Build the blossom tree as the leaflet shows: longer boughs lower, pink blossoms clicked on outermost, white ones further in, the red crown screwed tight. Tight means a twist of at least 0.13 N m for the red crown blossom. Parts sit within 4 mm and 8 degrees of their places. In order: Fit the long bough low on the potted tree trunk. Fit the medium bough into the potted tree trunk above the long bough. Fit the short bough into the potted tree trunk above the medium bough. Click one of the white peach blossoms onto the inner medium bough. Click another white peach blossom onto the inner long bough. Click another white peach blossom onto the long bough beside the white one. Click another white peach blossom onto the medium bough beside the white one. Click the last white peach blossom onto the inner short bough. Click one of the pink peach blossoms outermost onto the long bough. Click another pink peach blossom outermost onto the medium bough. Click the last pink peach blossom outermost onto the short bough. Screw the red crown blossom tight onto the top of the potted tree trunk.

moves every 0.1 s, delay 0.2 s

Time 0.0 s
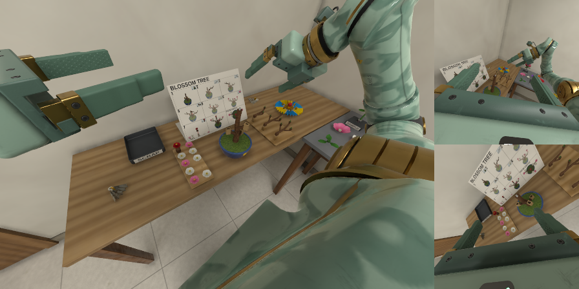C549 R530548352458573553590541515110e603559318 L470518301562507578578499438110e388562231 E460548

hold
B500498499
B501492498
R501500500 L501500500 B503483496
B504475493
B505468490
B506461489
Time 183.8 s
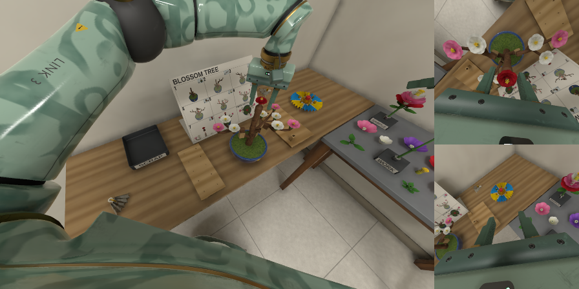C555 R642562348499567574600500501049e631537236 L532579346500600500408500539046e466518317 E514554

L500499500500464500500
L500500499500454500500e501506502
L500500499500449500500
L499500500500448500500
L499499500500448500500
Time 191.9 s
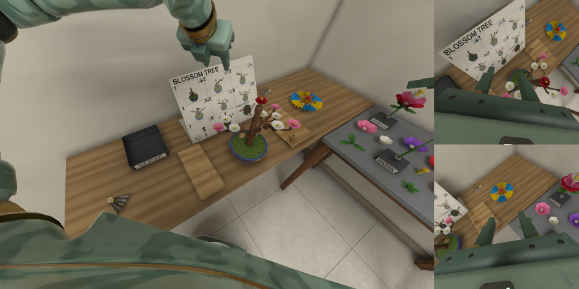C555 R642562348499567574600500502049e631537236 L497552358523581554592500461050e413512316 E514554

L479504505508513494500
L488505502505507497500
hold
hold
L500500500
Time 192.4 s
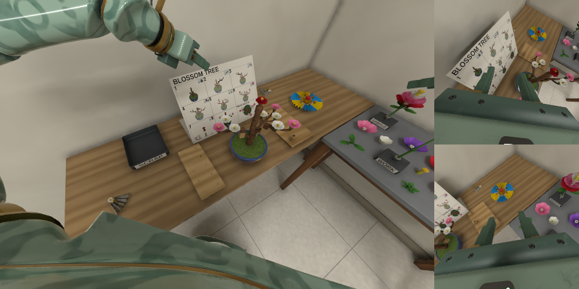C555 R642562348499567574600500502049e632537236 L485552361547566558577501436050e390524307 E514554

hold
hold
hold
hold
hold
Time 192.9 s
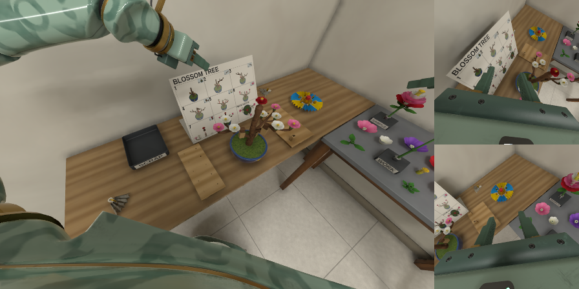C555 R642562348499567574600500501049e632537236 L485552361547567558577501436050e390524307 E514554

hold
hold
hold
hold
hold
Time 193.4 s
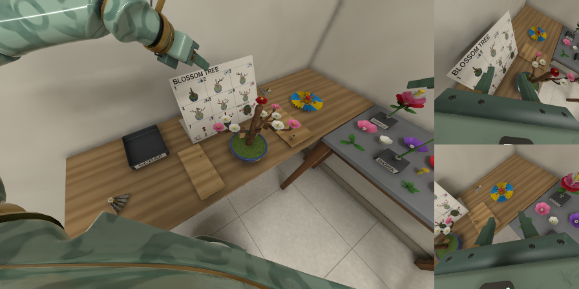C555 R642562348499567574600500501049e632537236 L485552361547567558577501436050e390524307 E514554

done
